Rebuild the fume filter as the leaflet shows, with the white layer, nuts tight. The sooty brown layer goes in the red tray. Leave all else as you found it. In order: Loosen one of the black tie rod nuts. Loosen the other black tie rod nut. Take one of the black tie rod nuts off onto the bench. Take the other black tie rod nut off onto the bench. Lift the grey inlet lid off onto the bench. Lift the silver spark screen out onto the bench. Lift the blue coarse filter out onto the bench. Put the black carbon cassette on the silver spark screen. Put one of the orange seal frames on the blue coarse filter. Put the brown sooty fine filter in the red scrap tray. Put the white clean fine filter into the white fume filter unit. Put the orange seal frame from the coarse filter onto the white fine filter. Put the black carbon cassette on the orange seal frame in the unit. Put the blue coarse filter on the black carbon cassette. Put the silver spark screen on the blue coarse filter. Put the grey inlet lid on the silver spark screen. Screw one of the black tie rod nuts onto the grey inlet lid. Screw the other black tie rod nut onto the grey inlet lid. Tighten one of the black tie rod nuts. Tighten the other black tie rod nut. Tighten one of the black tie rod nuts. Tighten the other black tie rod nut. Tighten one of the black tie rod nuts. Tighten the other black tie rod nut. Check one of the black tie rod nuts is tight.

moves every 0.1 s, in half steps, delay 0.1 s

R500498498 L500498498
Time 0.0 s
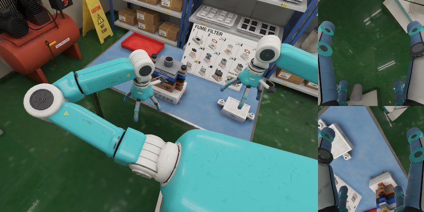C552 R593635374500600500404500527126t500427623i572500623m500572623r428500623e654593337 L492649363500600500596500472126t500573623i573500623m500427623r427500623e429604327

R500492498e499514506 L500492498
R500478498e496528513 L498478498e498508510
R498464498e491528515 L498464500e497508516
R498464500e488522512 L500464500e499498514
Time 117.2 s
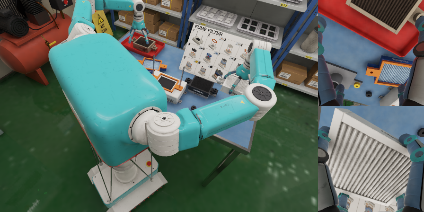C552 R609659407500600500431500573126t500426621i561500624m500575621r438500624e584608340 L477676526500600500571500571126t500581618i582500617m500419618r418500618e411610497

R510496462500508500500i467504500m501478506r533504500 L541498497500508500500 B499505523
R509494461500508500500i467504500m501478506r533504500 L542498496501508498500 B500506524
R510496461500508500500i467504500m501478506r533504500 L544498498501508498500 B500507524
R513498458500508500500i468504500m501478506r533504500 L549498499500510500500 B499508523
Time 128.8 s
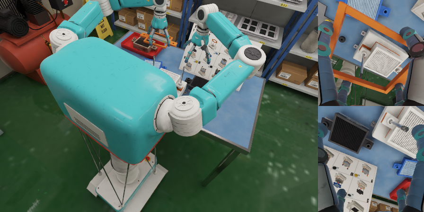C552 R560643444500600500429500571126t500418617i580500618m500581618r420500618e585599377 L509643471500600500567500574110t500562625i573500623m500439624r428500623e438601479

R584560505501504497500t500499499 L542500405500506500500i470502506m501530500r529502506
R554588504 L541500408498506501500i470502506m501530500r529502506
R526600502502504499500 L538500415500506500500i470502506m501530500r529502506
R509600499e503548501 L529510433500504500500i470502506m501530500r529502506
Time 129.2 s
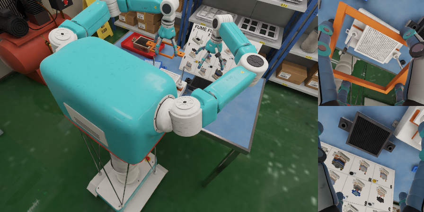C552 R578656445500600500431500572126t500415616i584500616m500584616r416500616e588606374 L518643451500600500570500571110t500562625i573500623m500439624r428500623e450599474

R502588499502504499500 L518520456i470502506m501530500r529502506
R497562499 L508528480i470502506m501530500r529502506
R497538499 L501530494i470502506m501530500r529502506
R499514498500500500500 L499524498i470502506m501530500r529502506
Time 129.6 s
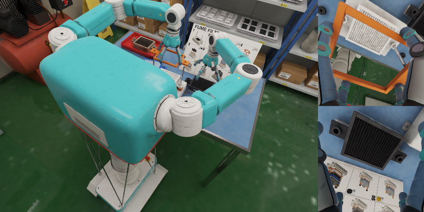C552 R579675445500600500433500574126t500415616i584500616m500584616r416500616e588615374 L523647441500600500571500570110t500562625i573500623m500439624r428500623e456601470

L499518498i470502506m501530500r529502506
L497514499i470502506m501530500r529502506
L497512499i470502506m501530500r529502506
Li470502506m501530500r529502506
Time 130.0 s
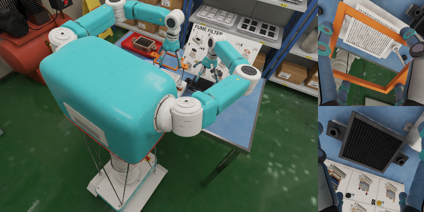C552 R579677445500600500433500574126t500415616i584500616m500584616r416500616e588616374 L523652441500600500571500570110t500562625i573500623m500439624r428500623e456604471

L499500498i470502506m501530500r529502506
Li470502506m501530500r529502506
Lt500487502i470503506m501530500r529503506
R499498498 L499498498i470503506m501531500r529503506
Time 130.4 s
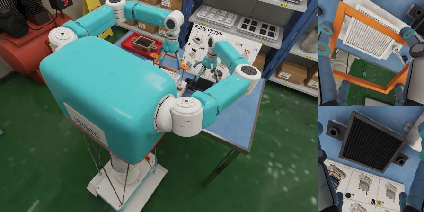C552 R579677445500600500433500574126t500415616i584500616m500584616r416500616e588616374 L523653441500600500571500570110t500562625i573500623m500439624r428500623e456604471

R499506498 L499508498i470503506m501531500r529503506
R499520498 L500522500i470503506m501531500r529503506
R499538498 L500540500i470503506m501530500r529503506
R499554498 L500552500i470503506m501531500r529503506
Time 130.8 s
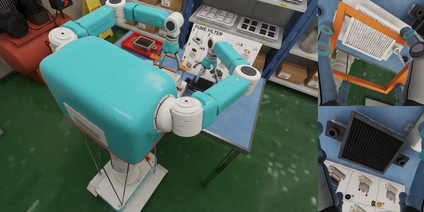C552 R579679445500600500433500574126t500415616i584500616m500584616r416500616e588617374 L523656441500600500571500570110t500563625i573500623m500439624r428500623e456606471

R498558501 L499560498t500487501i470503506m501531500r529503506
R498552501 L500560500i470503506m501531500r529503506
R499542498 L500558500i470503506m501531500r529503506
R499536498 L498554501i470503506m501531500r529503506
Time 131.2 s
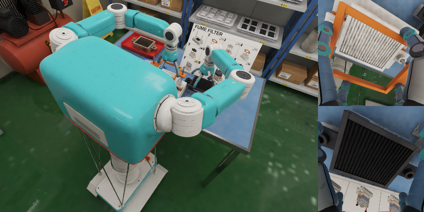C552 R579691445500600500433500574126t500415616i584500616m500584616r416500616e586624375 L523669441500600500572500570110t500562625i573500623m500439624r428500623e456613471

R500528500 L498542501i470503506m501531500r529503506
R499522498t500504503i496500503m500497503r504500503 L500528500i470503506m501531500r529503506
R499512498500494500500t500512507i488500507m500489507r512500507 L500518500i470503506m501531500r529503506
R499502498500490500500t500512507m500488507r512500507 L500514500t500490501i477502505m501524501r522502505
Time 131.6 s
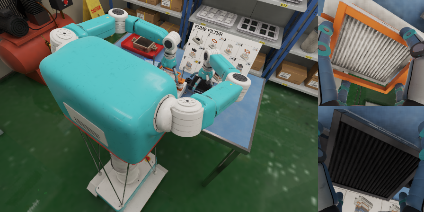C552 R579698445500600500433500574126t500416616i584500616m500584616r416500616e585628375 L523678441500600500572500570110t500562625i573500623m500439624r428500623e456618471

Rt500511505i488500505m500486505r513500505 Lt500497501i493501503m500508502r507501503
Rt500503501i489500502m500493502r512500502 L498500501t500501500i501500500m500499500r499500500
Rt500495497i488500501m500501500r512500501 Lt500502500i502500499m500498500r498500499
Rt500499500i495500502m500496502r504500502 Lt500503500i503500498m500497500r498500498
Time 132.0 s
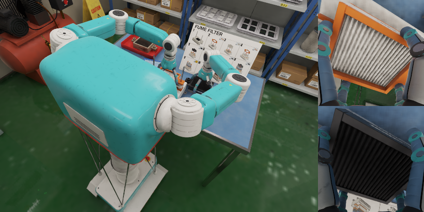C552 R579699445500600500429500571126t500426622i569500623m500575621r431500623e584628375 L523680441500600500572500570113t500563625i574500622m500437624r426500622e456619471

Rt500509503i488500504m500485505r512500504 L500498500t500504500i504500498m500497500r497500498
Rt500517505i477500504m500472507r523500504 Lt500514495i512500493m500483495r489500493
Rt500518505i474500503m500472506r526500503 Lt500517492i512500492m500481492r484500489
Rm500472506 Li506500496r484500489
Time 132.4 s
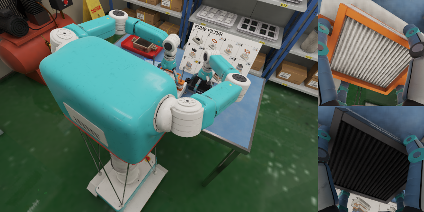C552 R579699445500600500429500571126t500425621i562500625m500573622r438500625e584628376 L523680441500600500572500570125t500570624i579500620m500431623r422500620e456619471

Rm500473506 Lt500508495i501500499r494500495
Lr503500502
Lr506500504
hold
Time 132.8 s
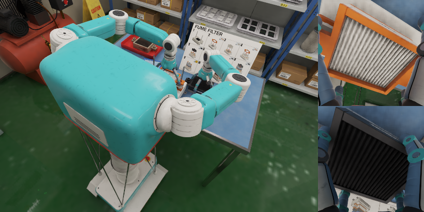C552 R579699445500600500429500571126t500426621i562500626m500573622r438500626e584628376 L523680441500600500571500570126t500584616i586500615m500416616r411500612e456619471

hold
hold
R499492498
R499484498 L499498498
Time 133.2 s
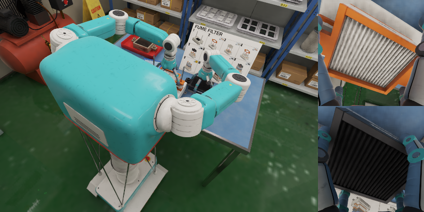C552 R579699445500600500429500571126t500426621i562500626m500573622r438500626e584628376 L523680441500600500571500570126t500585616i585500615m500416616r415500615e456619471

R500476500
R500470500e507480500
R499460498
R499452498
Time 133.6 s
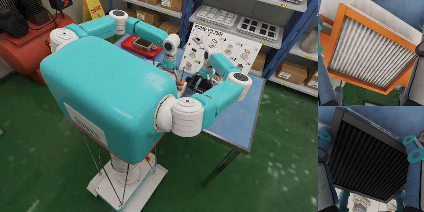C552 R579695445500600500429500571126t500426621i562500626m500572622r438500626e585626375 L523681441500600500571500570126t500585616i585500615m500416616r415500615e456619471

R499458498
R497472499
R499484498
hold
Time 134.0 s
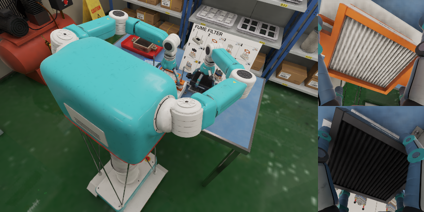C552 R579688445500600500429500571126t500426621i562500626m500572622r438500626e587622375 L523680441500600500571500570126t500585616i585500615m500416616r415500615e456619471

hold
hold
R499484498 L499484498
R499468498 L499466498
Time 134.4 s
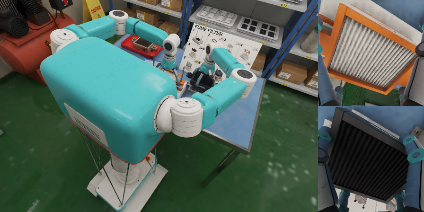C552 R579687445500600500429500571126t500426621i562500626m500572622r438500626e587622375 L523680441500600500571500570126t500585616i585500615m500416616r415500615e456620471

R499442498 L498438497
R496420498 L498416497
R497400499500498500500 L498396497
R499392498e501442502 L498388497
